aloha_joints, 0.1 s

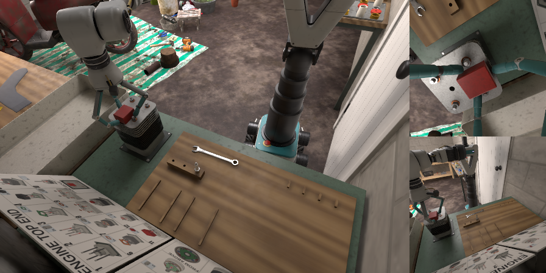R joints 87 75 -79 102 89 -95 96, 532 -501 157, 0 0 -100, 35 -94 0, 53, tips 0 -33 175, 29 16 175, -28 16 175. Torso joints 318. Base. Camera 905 -74 662, -57 -25 -78, -32 94 -7
[1.527, 1.309, -1.378, 1.780, 1.555, -1.665, 1.676, 0.30, 0.000, -0.033, 0.175, 0.029, 0.016, 0.175, -0.028, 0.016, 0.175, 0.318, 0.000, 0.000, 0.000]

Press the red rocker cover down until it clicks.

[1.527, 1.310, -1.378, 1.780, 1.554, -1.664, 1.676, 0.26, 0.000, -0.028, 0.167, 0.025, 0.014, 0.167, -0.024, 0.014, 0.167, 0.318, 0.000, 0.000, 0.000]
